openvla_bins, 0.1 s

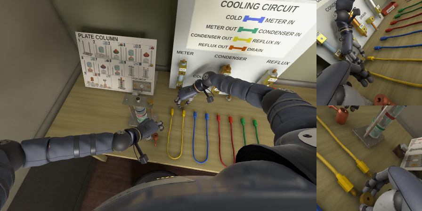R 147 -8 856, 0 51 86, -99 9 -5, 19, tips 16 31 124, 24 64 125, 6 65 125, -10 41 59, -21 40 54. L -14 136 712, 18 35 92, -73 68 -11, 48, tips 15 -15 124, 23 -78 125, 6 -78 125, -10 -40 66, -22 -39 60. Base. Head -15 60. Camera 754, 0 -51 -86

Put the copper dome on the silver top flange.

128 126 125 128 128 128 10 128 128 128 128 128 128 128 128 128 128 128 128 128 128 128 128 128 128 128 128 128 128 128 128 128 128 128 128 128 128 128 128 128 128 128 128 128 128 128 128 128 128
